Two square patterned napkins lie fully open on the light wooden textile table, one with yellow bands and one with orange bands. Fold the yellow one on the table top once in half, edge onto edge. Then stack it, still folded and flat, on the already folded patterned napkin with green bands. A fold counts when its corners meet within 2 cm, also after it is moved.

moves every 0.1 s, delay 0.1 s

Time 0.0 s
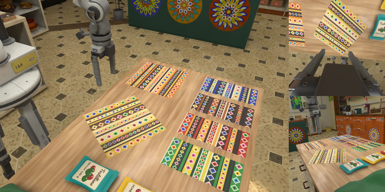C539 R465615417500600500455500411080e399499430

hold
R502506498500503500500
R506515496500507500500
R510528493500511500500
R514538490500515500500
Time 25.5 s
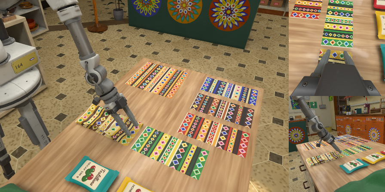C539 R490657390550583473452500412044e424529430

R500512500500500500487
R500508500
R500504500500500500490
R500502500500500500490
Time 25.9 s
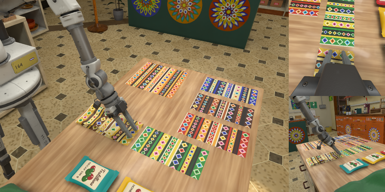C539 R490661390550582473452500412028e426533430

R500502500500500500490
R499502500500500500490
R499502501500500500491
R499502501500500501494
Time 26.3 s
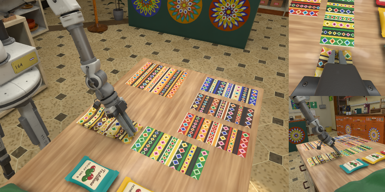C539 R490661390550582473452500412008e426533430

hold
R500502500500500501495
R500501500
R500494501
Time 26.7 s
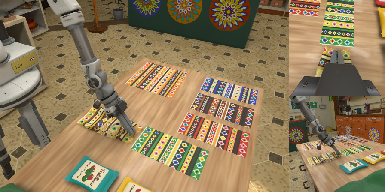C539 R490661390550582473452500412002e426533430

R500485501
R500476501
R499472500
R500474500
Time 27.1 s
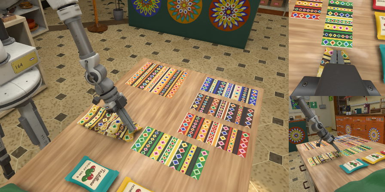C539 R490654390549583473452500412002e424529431

R500479500
R500489500
hold
hold
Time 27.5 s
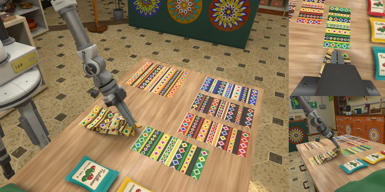C539 R490647390549583473452500412002e420522431

R500500500
hold
hold
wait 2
R505492497500500499500
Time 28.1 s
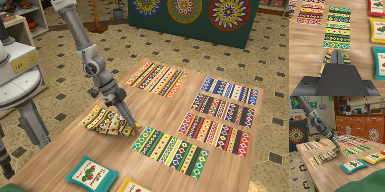C539 R490647390549583473452500412002e420522431

R512484493
R525486486499500497500
R535494481497500495500
R534500482497500495500
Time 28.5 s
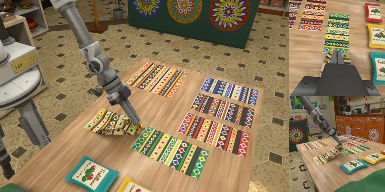C539 R497643386552581472452500412002e420521429

R525499486498501496500
R513499492
R505500497
hold
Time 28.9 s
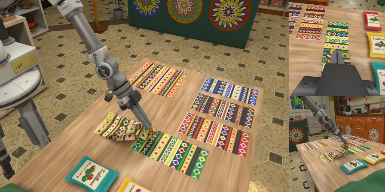C539 R506643381555578470452500413002e423527427

hold
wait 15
R507503494499500498500
R515506488498500496500
R525511481497500494500
